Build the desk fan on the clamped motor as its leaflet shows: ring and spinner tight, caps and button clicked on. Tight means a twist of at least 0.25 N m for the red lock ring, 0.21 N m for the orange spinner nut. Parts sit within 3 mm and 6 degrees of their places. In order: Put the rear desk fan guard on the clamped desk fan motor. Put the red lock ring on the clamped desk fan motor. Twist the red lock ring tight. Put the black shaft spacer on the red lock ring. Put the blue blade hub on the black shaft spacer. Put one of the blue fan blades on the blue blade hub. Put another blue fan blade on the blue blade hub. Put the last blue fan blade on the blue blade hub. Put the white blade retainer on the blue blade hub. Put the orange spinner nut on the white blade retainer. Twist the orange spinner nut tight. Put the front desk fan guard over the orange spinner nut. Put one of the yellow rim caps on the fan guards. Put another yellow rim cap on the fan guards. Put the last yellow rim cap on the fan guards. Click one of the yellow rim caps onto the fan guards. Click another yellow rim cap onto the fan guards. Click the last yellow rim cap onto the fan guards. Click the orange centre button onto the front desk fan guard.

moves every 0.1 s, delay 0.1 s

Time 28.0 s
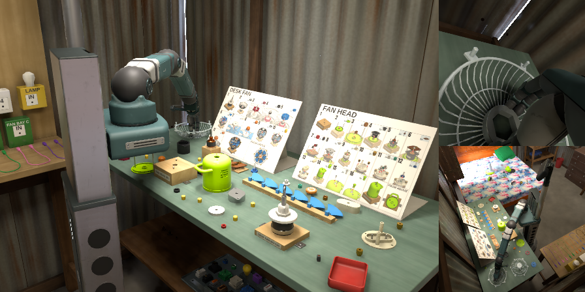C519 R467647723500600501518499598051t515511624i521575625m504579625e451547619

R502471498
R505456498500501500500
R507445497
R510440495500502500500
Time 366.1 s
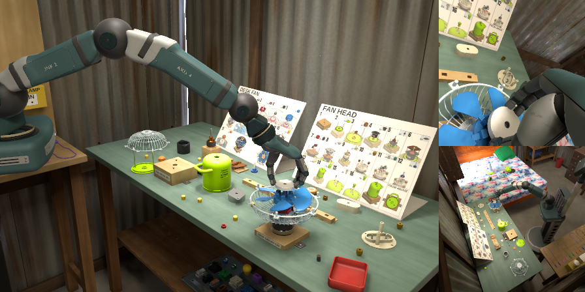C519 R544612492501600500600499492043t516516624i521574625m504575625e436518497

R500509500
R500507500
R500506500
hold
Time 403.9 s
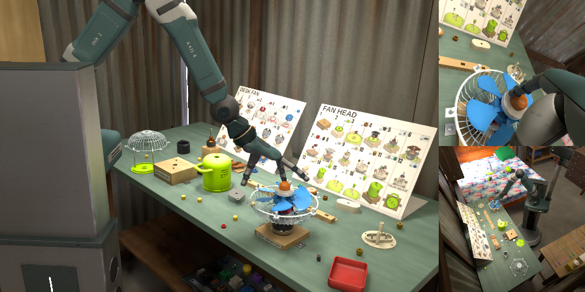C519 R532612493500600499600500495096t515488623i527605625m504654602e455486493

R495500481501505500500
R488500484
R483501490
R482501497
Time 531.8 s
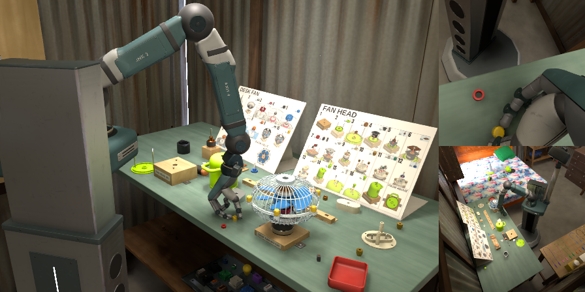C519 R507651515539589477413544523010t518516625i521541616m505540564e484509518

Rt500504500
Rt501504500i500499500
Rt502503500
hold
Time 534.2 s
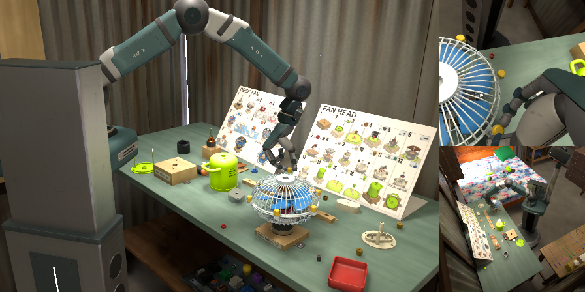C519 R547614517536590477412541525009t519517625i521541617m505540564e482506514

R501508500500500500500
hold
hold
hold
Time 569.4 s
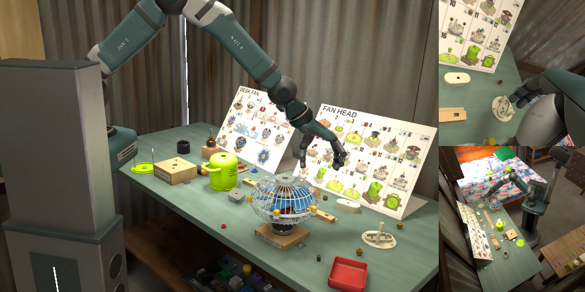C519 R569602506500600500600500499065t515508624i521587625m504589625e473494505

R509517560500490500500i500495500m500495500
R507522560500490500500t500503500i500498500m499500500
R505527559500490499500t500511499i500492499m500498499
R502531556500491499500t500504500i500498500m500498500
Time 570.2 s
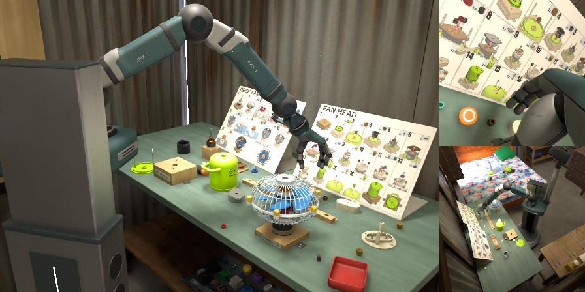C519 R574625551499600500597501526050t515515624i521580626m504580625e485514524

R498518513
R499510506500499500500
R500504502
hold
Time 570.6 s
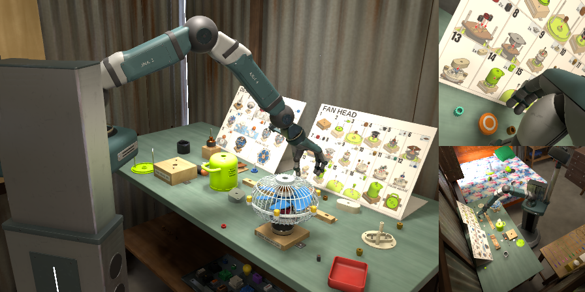C519 R574631556500600500596500528052t515513624i521580626m504580625e486518526

hold
hold
R501503501
R503508502
R507516504
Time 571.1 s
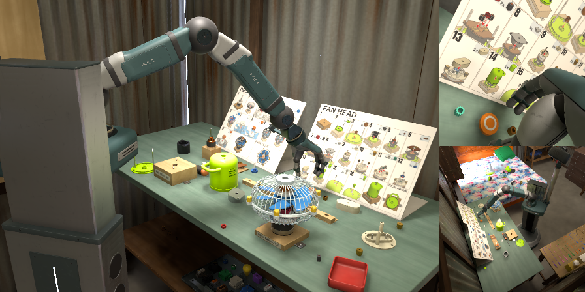C519 R574633556500600500596500528052t515513624i521580626m504580625e487519526

R510523505
R508526504
R506524503
R503519502
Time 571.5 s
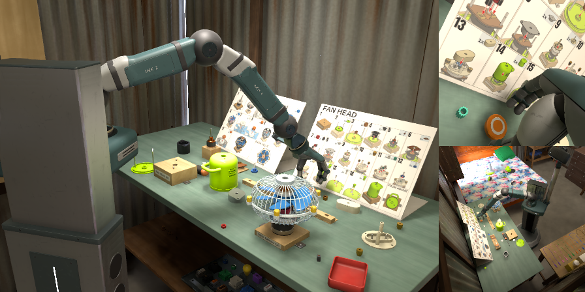C519 R578642558499600500596500529052t515513624i521581626m504580625e491530528

R501514500
R500508500
R500503500
R500501500
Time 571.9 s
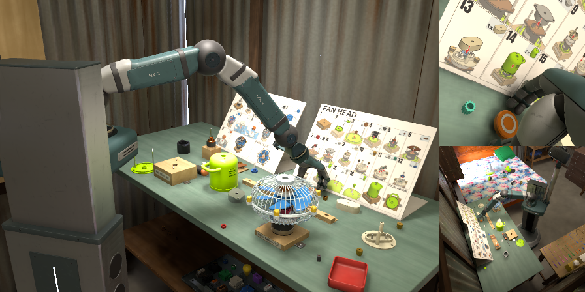C519 R578648558500600500596500529052t515513624i521581626m504580625e492533528

hold
hold
hold
Rt500505500i500495500m500495500
hold
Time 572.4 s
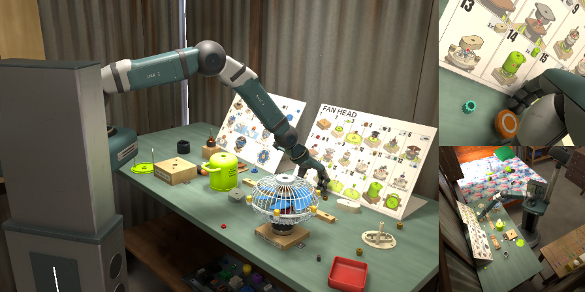C519 R578648558500600500596500529050t515514624i521580626m504579625e492533528

Rt500505500i500495500m500495500
Rt500504500i500495500m500495500
Rt500504500i500494500m500496500
Ri500494500m500495500
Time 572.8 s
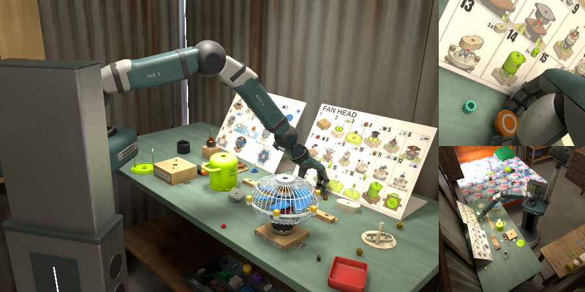C519 R578648558500600500596500529037t515520624i521572626m504572625e492533528

Rt500503500i500494500m500495500
Rt500504500i500494500
Rt500499500i500498500m501500500
Rt500504500i500497499m501500500
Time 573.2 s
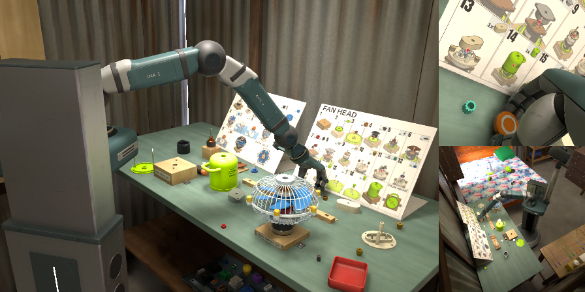C519 R578648558500600500596500529033t515520624i521568626m504569625e492533528

Rt500509498i500495498m500499499
Rt501512498i500494498m500497499
Rt501507499i500496499m500498500
R500499500m500498499
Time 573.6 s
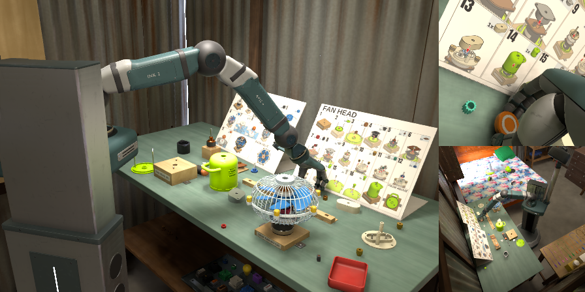C519 R578648558500600500596500529032t515522624i521568625m504569625e492533528

R500496500
R499489499m500498499
R499480497
R498469491500501500500
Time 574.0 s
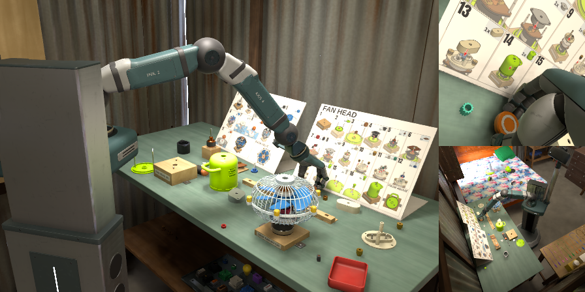C519 R578643557500600500596500528032t516521624i521568625m504569625e491529527

R496459484500502500500
R493454475500504500500
R490454468500505501500t500508499i500495499
R488456462500506501500t500509498i499494498
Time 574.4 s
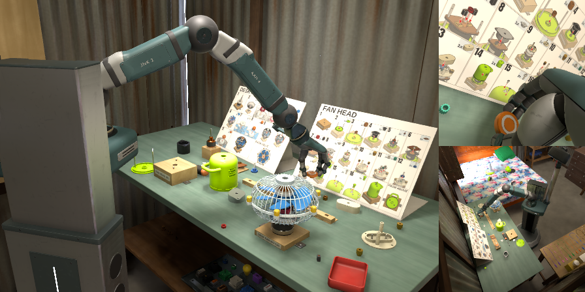C519 R575624547501600500597499523032t516522624i521568625m504569625e485512522

R486459458500506501500t500510498m500497499
R483463455500507501500t501511498i499492498m500496499
R481467453500507501500
R478471452499508501500i500493499
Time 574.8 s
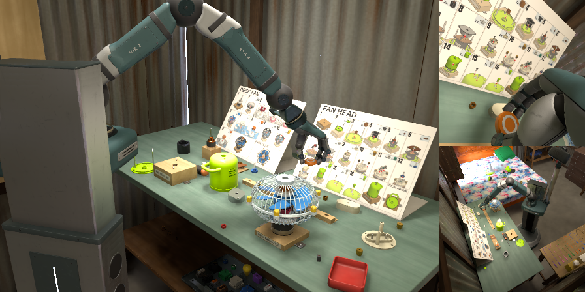C519 R568608529501600501599499513031t515522624i521567625m504569625e475496513

R476474451500508501500
R473479450500509500500
R470486449500509500500
R469493453499509501500
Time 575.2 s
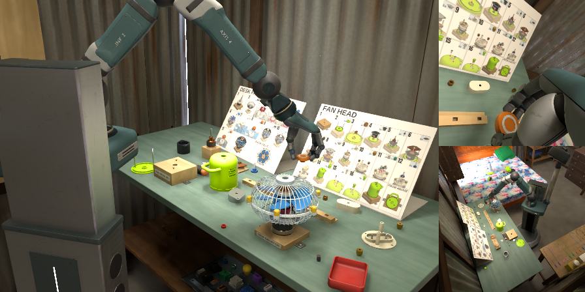C519 R556599508501600501600499500031t515522624i521567625m504569625e463485504

R471500458499508501500
R475505466500507501500
R481507475500505501500
R488506483499503501500t500509499i500494499
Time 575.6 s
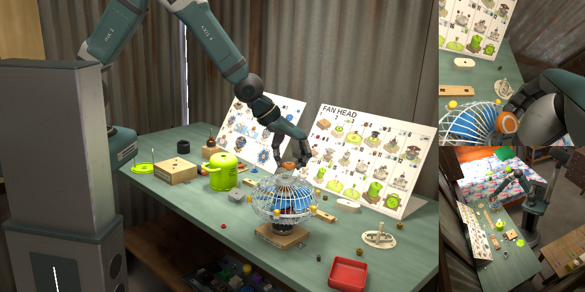C519 R545600495501600500599499489031t515522624i521567625m504569625e457481500

R494504490t500507499i500495499m500497500
R497503495500501500500
hold
R500500499
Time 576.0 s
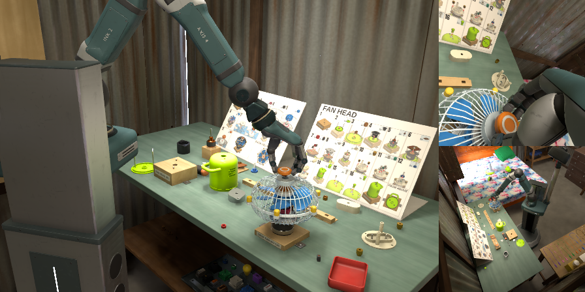C519 R543601492500600500599500488031t515522624i522567626m504569626e457481499

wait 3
R501501500
R502503501
R502504501
R501505501
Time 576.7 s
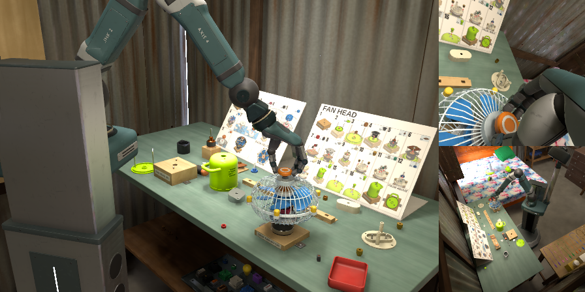C519 R544602492500600500599500488031t515522624i522567626m504569626e458482499

R500504500
R499502500
R499501500
hold
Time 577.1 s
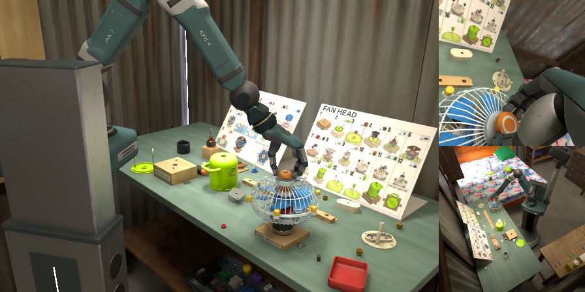C519 R544603492500600500599500488031t515522624i522567626m504569626e459483498

hold
hold
R500501500
hold
R500501500
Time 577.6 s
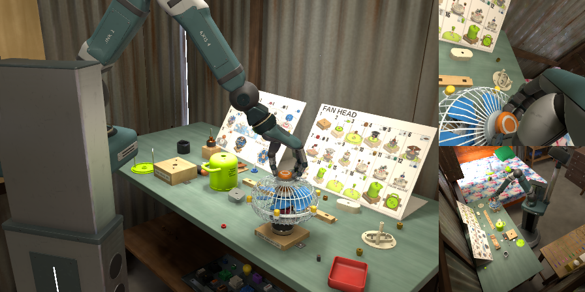C519 R544604492500600500599500488031t515522624i522567626m504569626e459483498

R500501500
R500501500
hold
hold
R500501500t500504499i499498499m500498499
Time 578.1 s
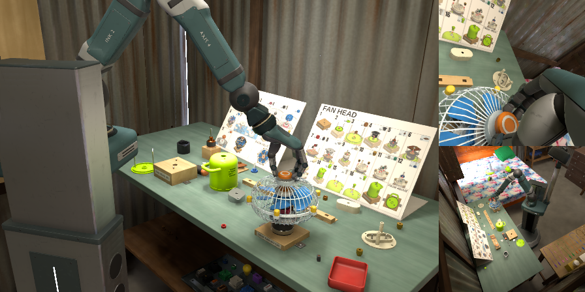C519 R544604492500600500599500488031t515522624i522567626m504569625e460483498

Rt500501500i500500501m500500501
Rt500498500i500502500m500502500
Rt500496500i500504500m500505500
Rt500490500i500513499m500513500
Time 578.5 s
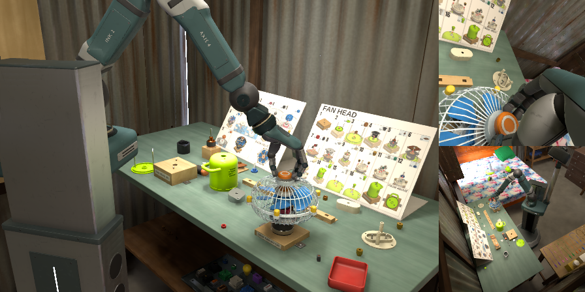C519 R544604492500600500599500488035t515519625i521569626m504570625e460483498

Rm500514500
Rt500496500i500508500m500512500
Ri500502500m500502500
Rm500498500
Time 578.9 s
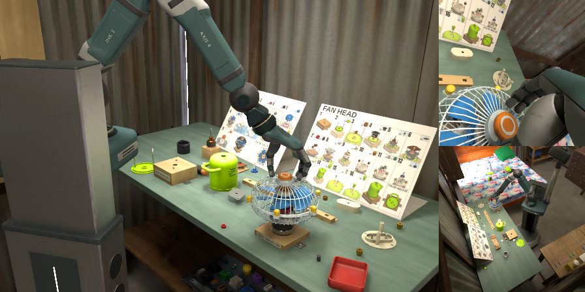C519 R544604492500600500599500488054t515512625i521581625m504583625e460483498

Rt500501500
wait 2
R500498500
R500495500
R499492499
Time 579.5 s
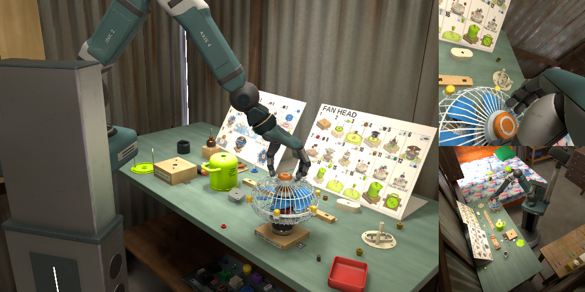C519 R544603492500600500599500488053t515513625i521581625m504581625e459483498

R498489499
R498490499
R499494499
hold
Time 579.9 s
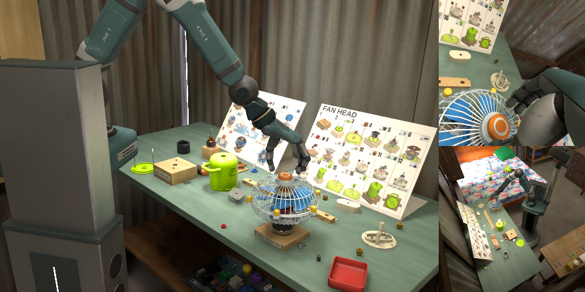C519 R543600492500600500599500488053t515513625i521581625m504581625e456481499

R501499500
hold
hold
Rt500505500i500495500m500495500
hold
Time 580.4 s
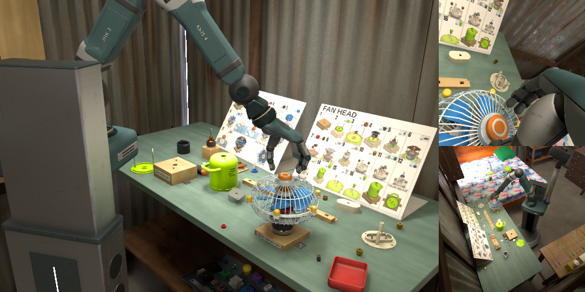C519 R543599492500600500599500488051t515514625i521580625m504580625e456481499

Ri500495500m500495500
Rt500504500i500495500m500495500
Rt500504500i500495500m500495500
Rt500504500i500495500m500495500
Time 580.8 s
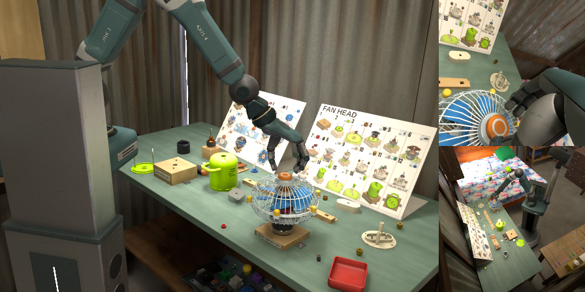C519 R543599492500600500599500488038t515519625i521573625m504573625e456481499

Rt500504500i500495500m500495500
Rt500505500i500495500m500495500
Rt500505500i500495500m500495500
Rt500505500i500495500m500495500
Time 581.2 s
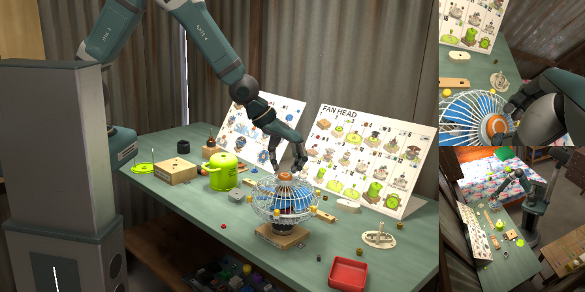C519 R543599492500600500599500488027t515524625i521567625m504567625e456481499

Rt500505500i500495500m500495500
Rt500505500i500495500m500495500
Rt500505500i500495500m500495500
Rt500505500i500495500m500495500
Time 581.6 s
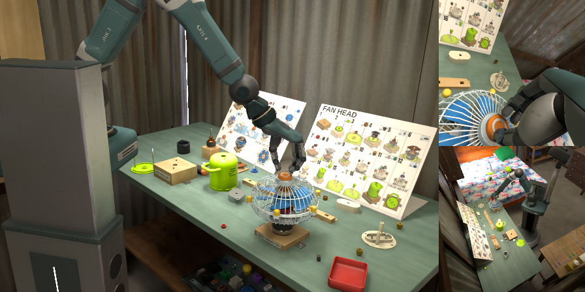C519 R543599492500600500599500488015t516530625i521561626m504561625e456481499

Rt499505500i500495500m500495500
Rt499505500
Rt500503499i500498499m500499499
Rt501507498i500496498m500498499
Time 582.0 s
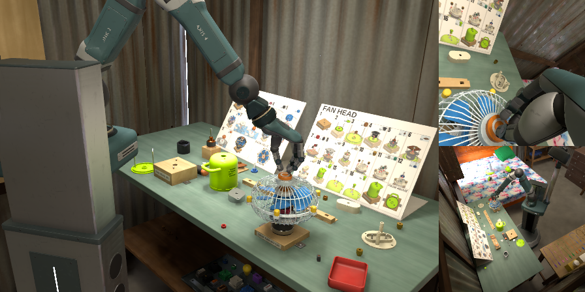C519 R543599492500600500599500488005t515536625i521556625m504556625e456481499

Rt500502500i499500500m500499500
Ri500501501m500500501
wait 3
R499501500
R499502500
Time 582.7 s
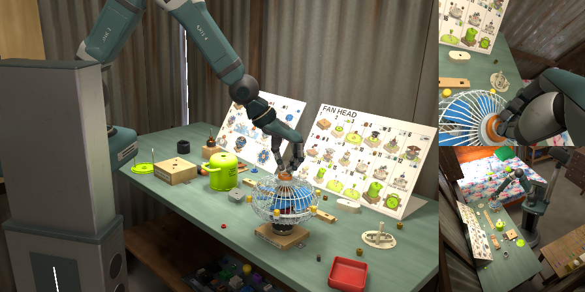C519 R543600492500600500599500488003t515538625i521556626m504556626e456481499

R499504500
R499505500
R499506501
R499506501
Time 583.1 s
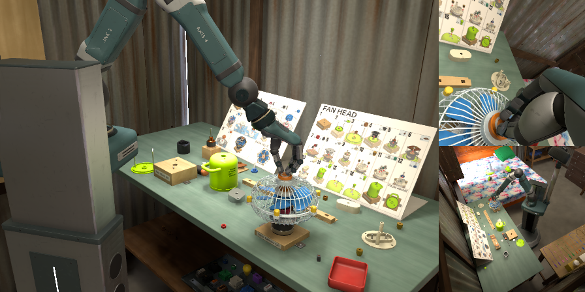C519 R543602492500600500599500488003t515538625i521556626m504556626e457481499

R499505500
R500505500
R500506500
hold
hold
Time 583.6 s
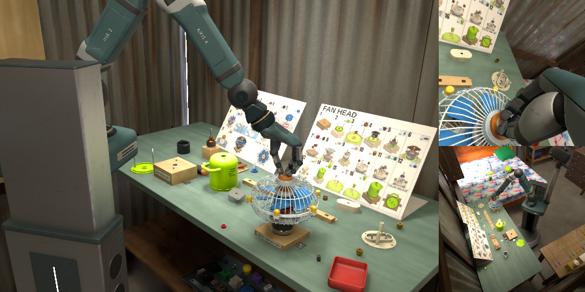C519 R543602492501600500599499488003t515538624i521556626m504556625e458482499

R500503500t500487500i500513500m500513500
R499499500t501472499i500529499m501523499
R496487500t501462498i500531498m501531498
R493474500t500478499i499525498m501522499
R490467501t499493500i500507500m500509500
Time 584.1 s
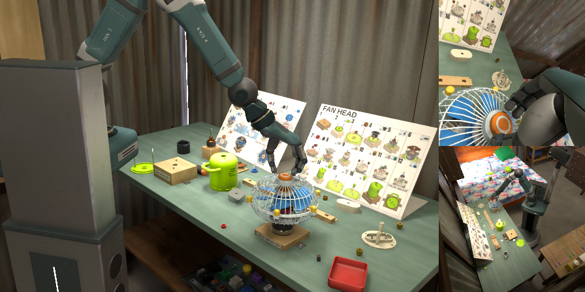C519 R542598492500600500599500488059t516509624i521584624m505582624e453479499

R490468501t499503501i500498501m499500501
R493477501m499497501
R495488500500500501500
R498495500
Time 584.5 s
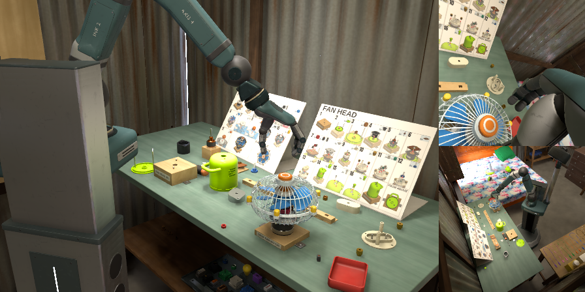C519 R538587493501600500599500488062t515508624i521585625m504585625e444474500

hold
hold
hold
hold
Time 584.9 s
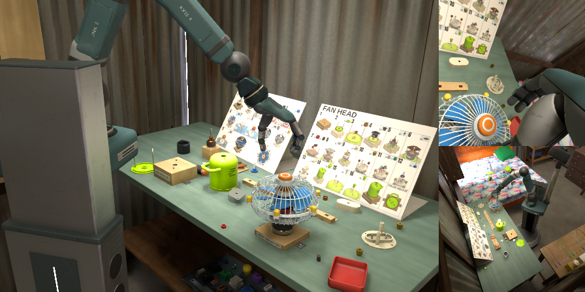C519 R538586492500600500599500488061t515509624i521585625m504584625e444474500

hold
hold
hold
hold
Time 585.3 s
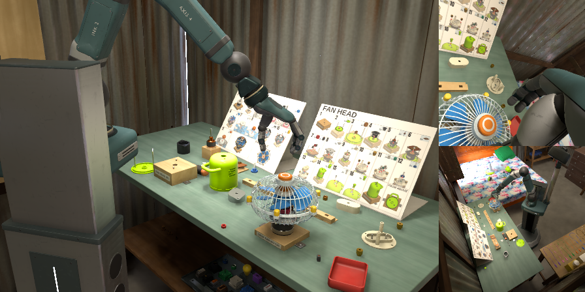C519 R538586492500600500599500488061t515509624i521585625m504584625e444474500

hold
hold
hold
hold
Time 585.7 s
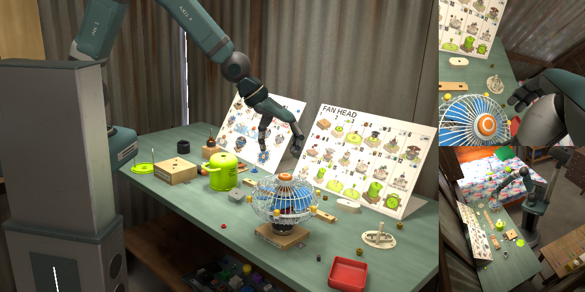C519 R538586492500600500599500488061t515509624i521585625m504584625e444474500

done
